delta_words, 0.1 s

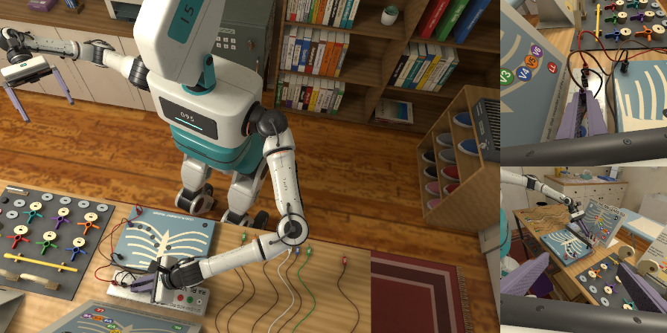R -630 793 711, 50 44 -74, -83 0 -56, 128. L -337 1078 226, -76 65 0, 0 0 100, 11. Base. Camera 1145, 2 84 53, 100 -2 0

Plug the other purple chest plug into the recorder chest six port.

R right 0 L right 1 down 1 tipaway 0 open 15 B500500500
